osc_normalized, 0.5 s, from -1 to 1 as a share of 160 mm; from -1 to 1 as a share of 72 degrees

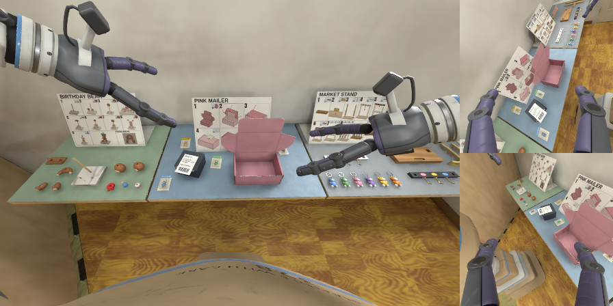R 305 -158 457, 26 70 -66, 86 -49 -17, 126, tips 0 -74 146, 0 74 147. L 389 161 524, 52 -55 -65, -85 -43 -32, 126, tips 0 75 146, 0 -74 147. Base. Camera 89 4 692, 64 2 -76, 3 -100 0

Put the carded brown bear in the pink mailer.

[0.008, -0.005, -0.003, 0.000, 0.000, 0.000, -1.00, 0.000, 0.000, 0.000, 0.000, 0.000, 0.000, 0.008, -0.006, -0.002, 0.000, 0.000, 0.000, -1.00, 0.000, 0.000, 0.000, 0.000, 0.000, 0.000, 0.382, -0.343, 0.053]
